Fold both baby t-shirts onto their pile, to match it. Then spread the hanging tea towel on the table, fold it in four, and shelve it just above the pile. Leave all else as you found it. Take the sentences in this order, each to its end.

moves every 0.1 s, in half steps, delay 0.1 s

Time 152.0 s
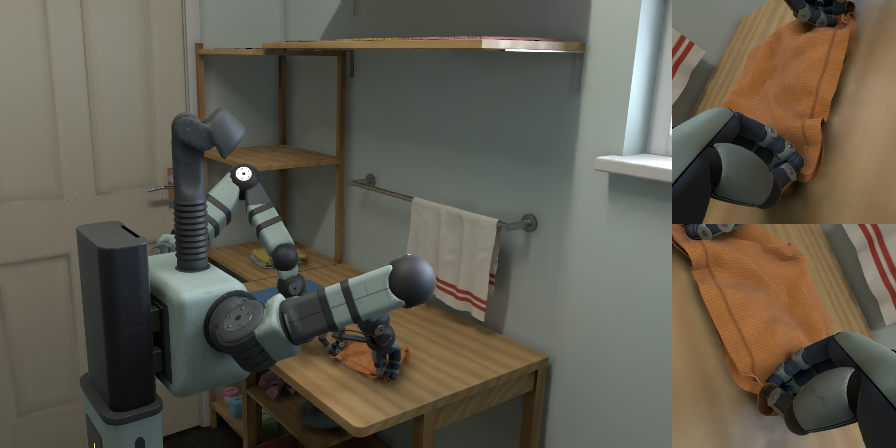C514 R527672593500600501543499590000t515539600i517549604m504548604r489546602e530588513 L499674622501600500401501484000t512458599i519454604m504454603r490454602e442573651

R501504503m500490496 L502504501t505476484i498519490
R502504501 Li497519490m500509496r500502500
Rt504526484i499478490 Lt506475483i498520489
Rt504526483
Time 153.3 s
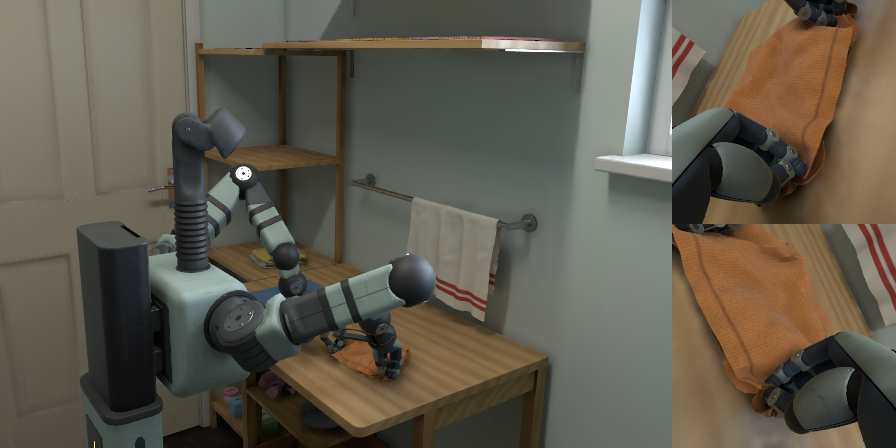C514 R528672594500600501544499590000t515539601i519548605m502546605r489543602e529588513 L499673623500600500401500484000t512455599i518461602m504453604r490458603e441572651

R502472501500502500500t504529481i497476488 L500468506
R503468499500502500500 L501468509500498500500r500501500
R504468501500504500500 L503466510500498500500t506477484
R506466502m502489494r500499500 L504464512500498500500
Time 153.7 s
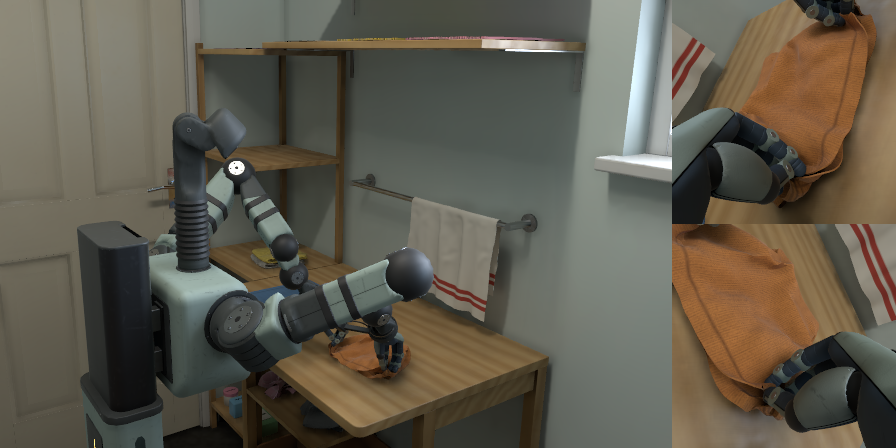C514 R528667594499600500545501589000t515539601i519549605m502546605r489542602e528584512 L500667624500600500401500483000t512455599i518462602m502453604r490458602e437569650

R508466503498504499500 L506462513500498500500
R508462503 L508460513500498500500
R509462503498504499500 L509460516499496502500
R513458506497506501500i497474488m501498500r500499500 L511458518499494504500i498514492
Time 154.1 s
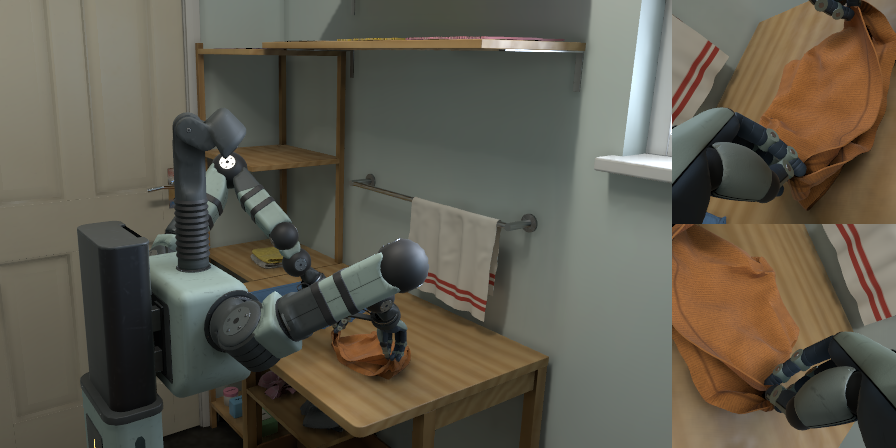C514 R530660594499600499547501588000t513543600i519549606m503537600r489541602e525580511 L501659627500600500402500482000t512454599i518462602m502453605r490459602e432565650

R516456508497508503500t505524483i497474487 L516456522498494506500
R522454510495510502500t505524483 L519454525498494506500m502513494
R525454513495510502500m500497499r500499500 L522454529498494506500t506477483
R527456514495510502500 L524456529498494506500
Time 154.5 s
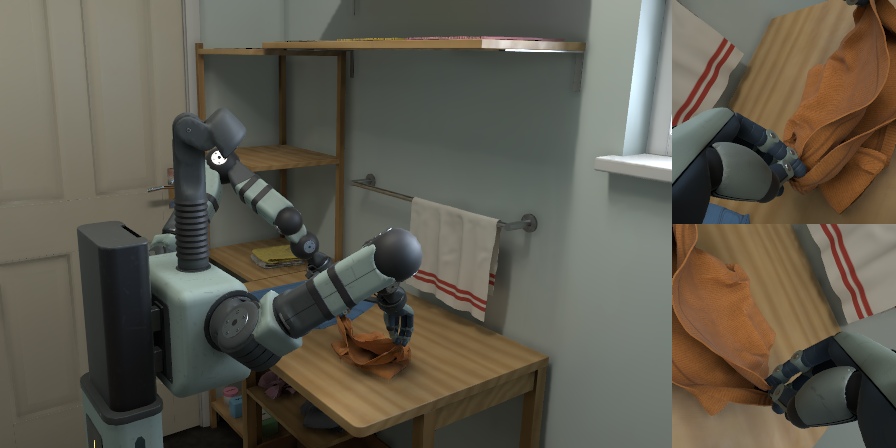C514 R534650596498600496552504585000t513544600i519549606m504536600r489540602e522575512 L505650632496600499403496477000t511454599i518462602m502453605r490459602e428562649

R529460514495508502500 L526462530500494506500
R530466517495508502500t506525482i497473486e497492527 L526466528500494506500
R530472517495510502500 L526472528499494504500r500501500
R528478516496510501500 L526476528499492504500
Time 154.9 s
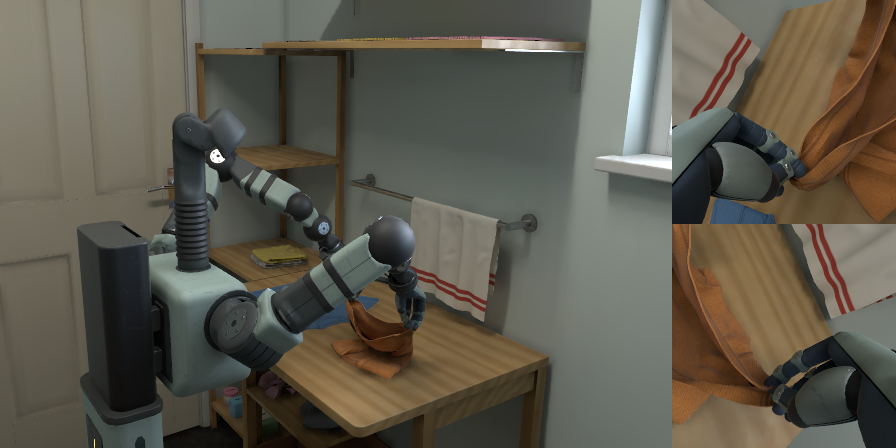C514 R540642599495600493557509582000t512544600i519549606m503535600r489540602e520572517 L510642638492600497404491473000t512454599i518462602m503452605r490459602e429561647

R526480515497510501500r500499500 L525480526499492504500
R526480515497508501500 L526482524499494502500
R529484514497508501500 L524484523499494502500
R528486516497508501500 L523486525499494502500
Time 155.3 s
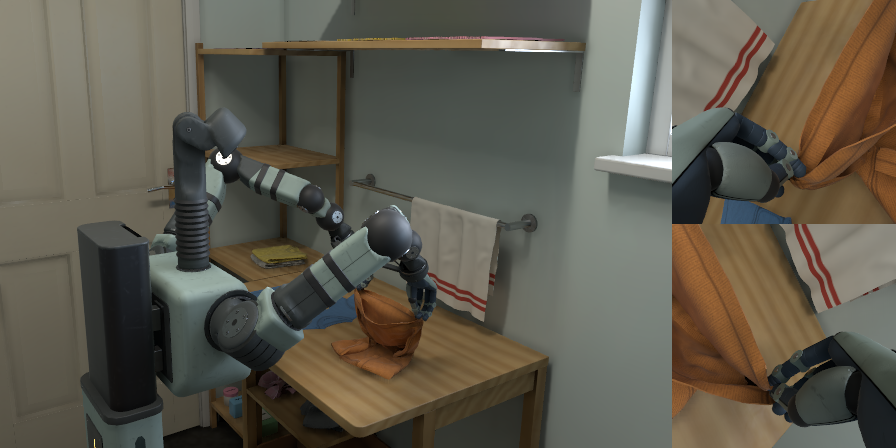C514 R546638602493599491562512577000t512545600i519549606m503536600r489539602e519571523 L516638643489599496406489469000t512454599i518462602m503452605r490460602e432561645

R525488515498508499500 L524488523501494503500
R523490514498508499500 L523492520501494503500
R521494512499506502500 L519494517
R519496513499506502500 L516496516500496500500
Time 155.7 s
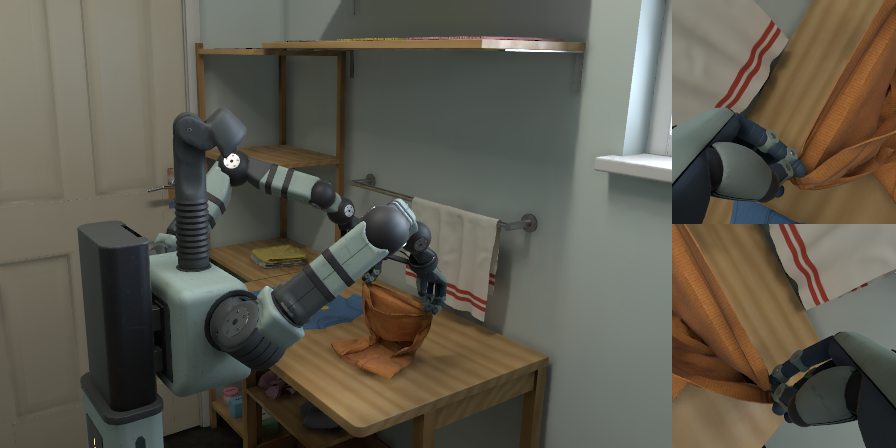C514 R552635606491599490566514573000t512545600i519548606m503535600r489539602e519570529 L522635648487599495407486465000t511454599i518462602m503452605r490460602e437563643

R514496509 L511496512
L504498506500498500500
hold
hold
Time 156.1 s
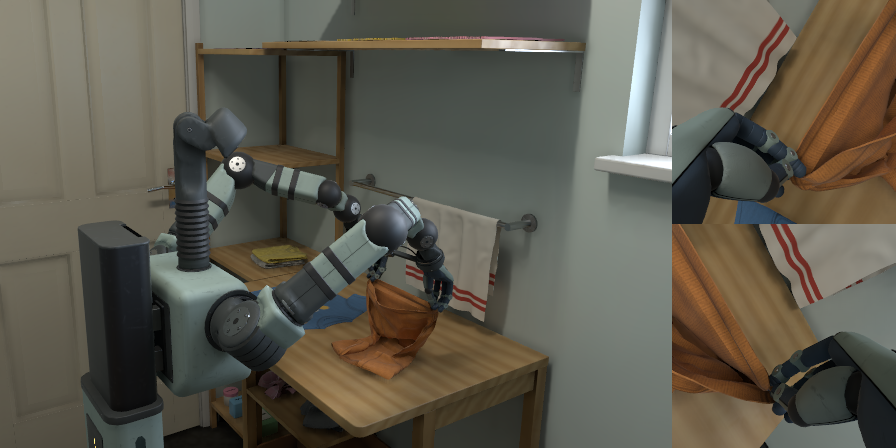C514 R555635608490599489568515572000t512545599i519548606m503535600r489539602e518571532 L525635651487599495408486463000t511454599i517462602m503452605r490460602e439564642

R498498499
hold
L498498499
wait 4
R497488497 L496490499
R495478496501500498500 L494480498501500498500
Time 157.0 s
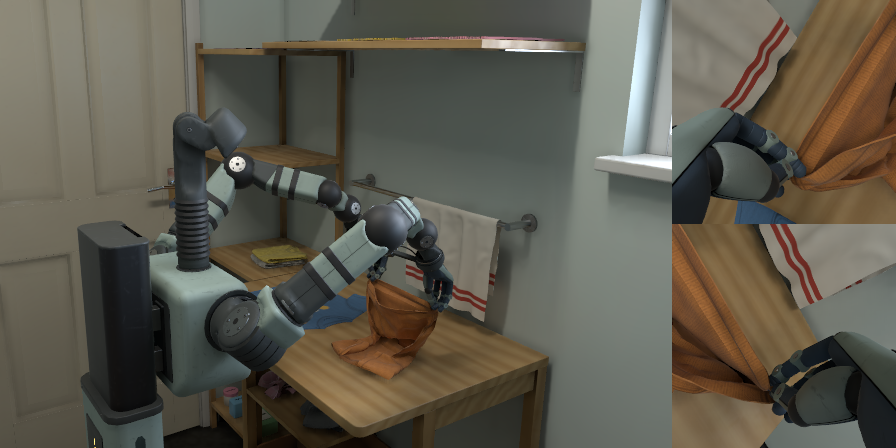C514 R555635608490599490568514572000t512545599i519548606m504535600r489539602e518571532 L525635651487599495408486463000t511454599i517463602m503452605r490460602e439564642

R493472496503500497500 L492472497501500496500
R492468493504502495500t506524483 L491468497501500496500
R490466492504502495500i496474487 L489464494502500494500e487494502
R490464492504500495500 L489464494502500494500
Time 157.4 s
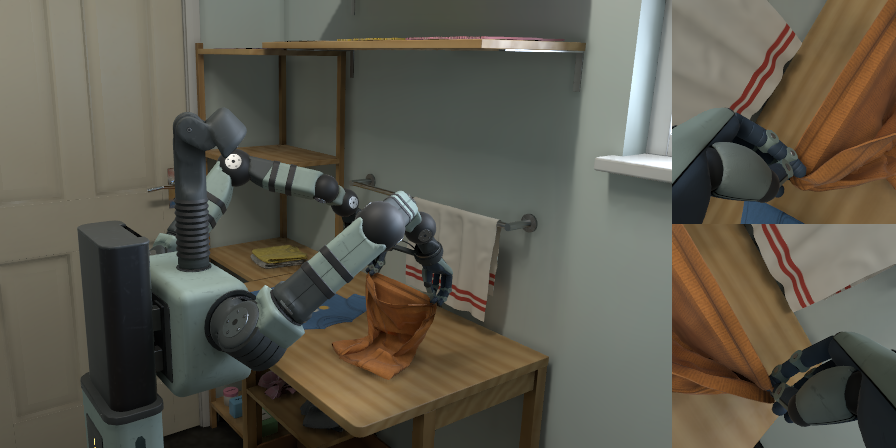C514 R554630607492599491569512572000t512546599i519548606m504535600r489539602e517568530 L524630651489599495408488463000t511454599i517463602m503452605r490460602e437562642

R489460490503500497500 L489462494502500494500
R487458489505500498500t506524483m501498500 L488460492502500494500
R485456488506500496500i496475487r500499500 L484456492504500495500
R485454488506500496500m500498500 L484454492504500495500
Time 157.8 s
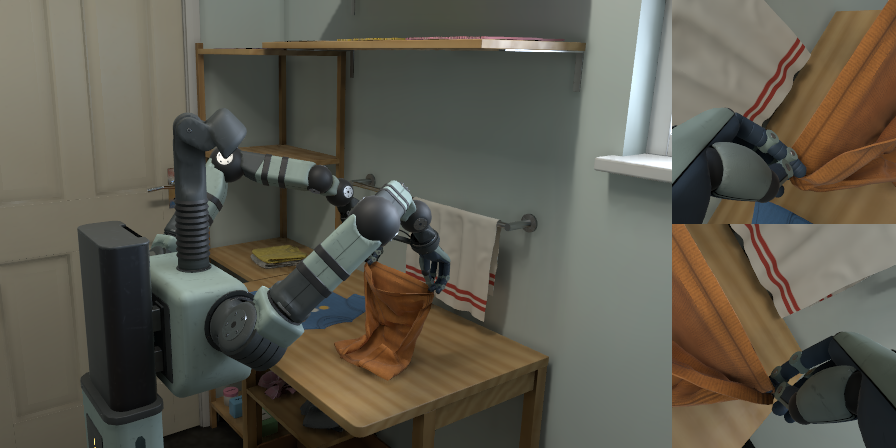C514 R552622605495600494569508572000t512547599i520546606m504535600r489539602e514565526 L522622649493600497408493463000t511454599i517463602m503452605r490460602e432559641

R485454488504500495500 L484454490503500492500
R483454488504500495500e491490482 L484456490503500492500
R483454488504500495500 L482454490502500494500
R484452486506500496500m500499500 L480452489502500494500
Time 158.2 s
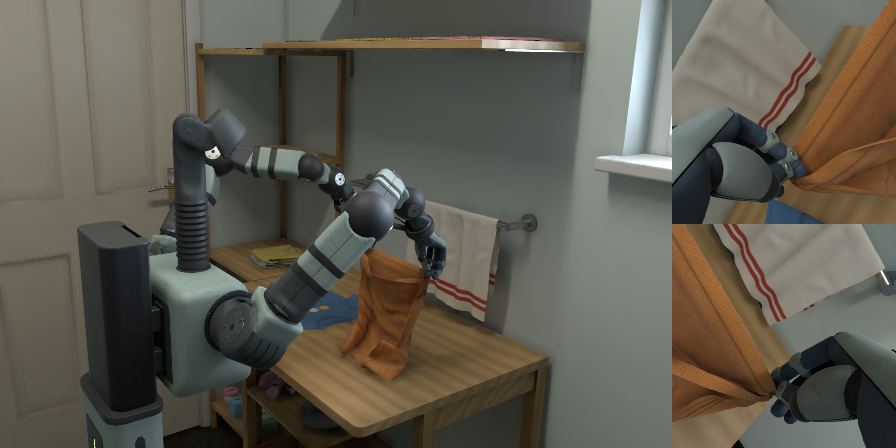C514 R549613603498600498569503572000t511549599i519544605m504533599r489538602e511562522 L519612648498600499407498463000t511454599i517463602m503452606r490460602e427556639

R482454485504500495500t505516487 L479454487
R480452485503502497500t505514489 L479454488501498496500
R478454484503500497500i498486491 L479454488501498496500
R478456484503500497500 L479456487502500494500
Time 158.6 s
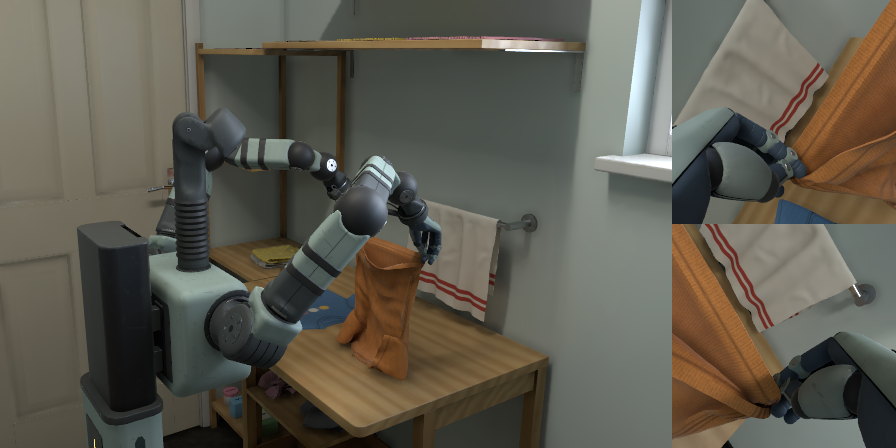C514 R546603600501600501569498572000t512555595i517536602m504533599r489538602e508559518 L515603645501600500407501462000t511454599i517463602m503452606r490460602e421552637

R480458485503500497500 L477458486
R480458485i498486492 L477460486503500497500
R480460485503500497500 L477462486
R480464485 L477464486501500496500
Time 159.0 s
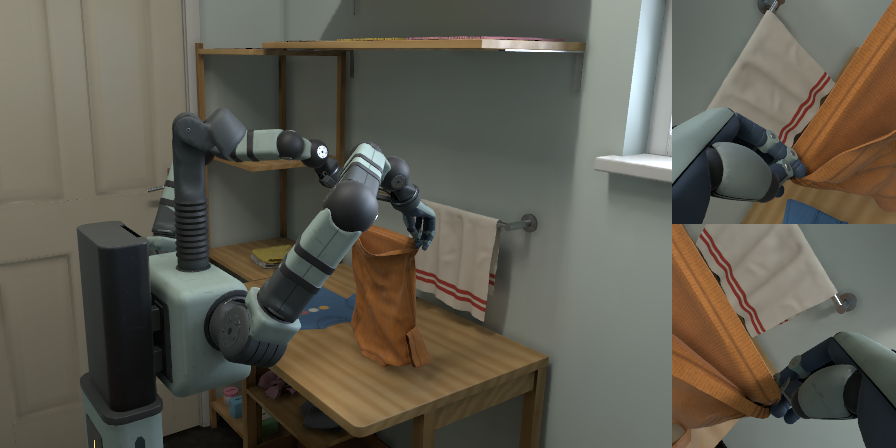C514 R542594597504600503569495572000t512555595i517536602m504533599r489538602e503556514 L511594642504600502408505462000t511454599i517463602m503452606r490460602e416550634

R480468485503500499500i498485491 L479466487e485498501
R481470487503500499500 L480470489501500498500e491502508
R484474490 L482474490501500498500e494502506
R486476491501500498500 L484478490501500498500e493500502
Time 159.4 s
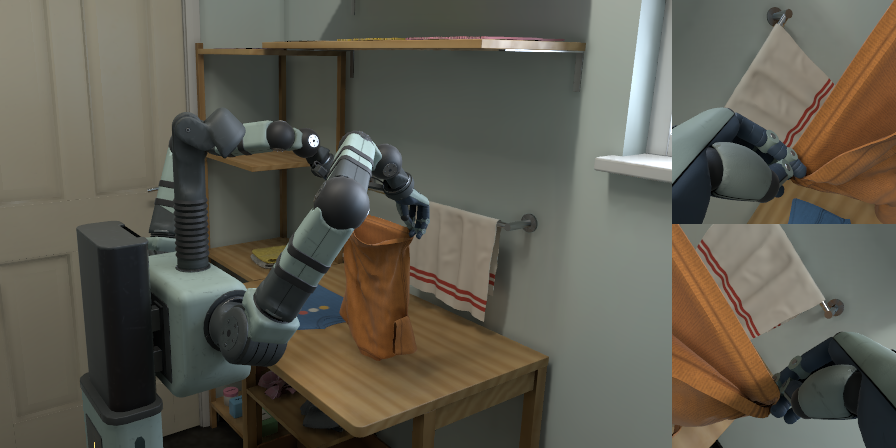C514 R539588594505600505569493572000t512555595i518537602m504533599r489538602e500555511 L508588640506600502408507462000t511454599i517463602m503452606r490460602e412549633

L491486495
hold
hold
hold
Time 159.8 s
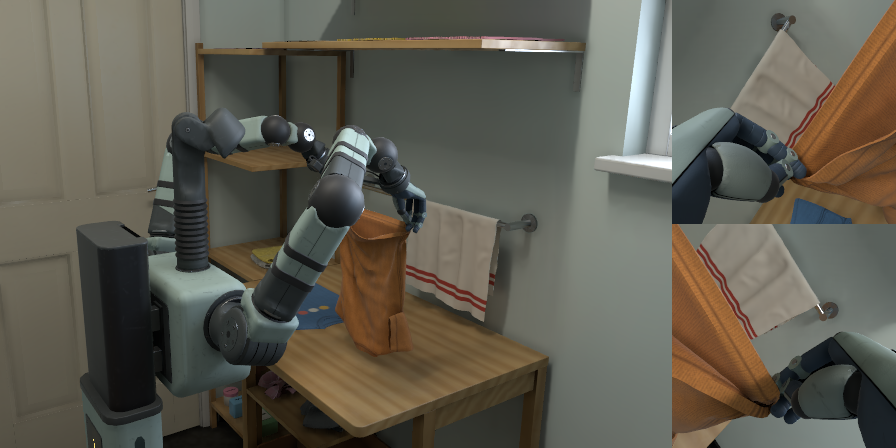C514 R536584593506600506569492572000t512555595i518537602m504533599r489538602e498554510 L505584638507600503408508463000t511454599i517464601m503452606r490460602e411549633

hold
R496498499 L496498499
hold
hold
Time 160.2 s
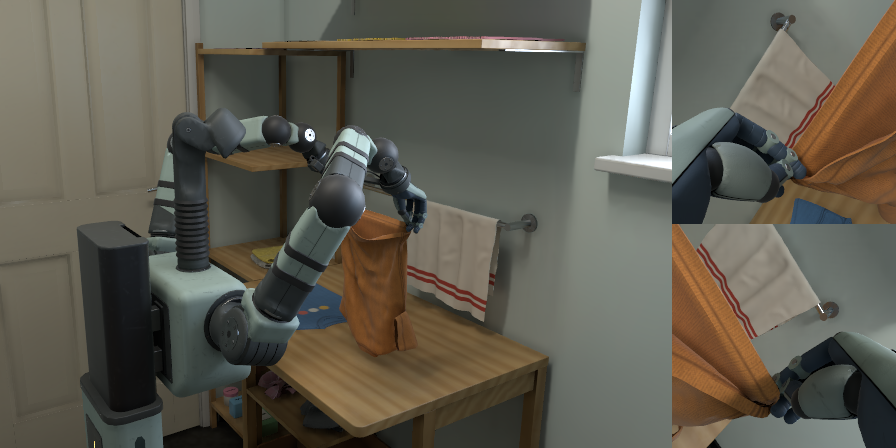C514 R537584593506600505569492572000t512555595i518537602m504533599r489538602e498554510 L506584638507600503408508462000t511454599i517464601m503452606r490460602e411549633

hold
hold
hold
hold
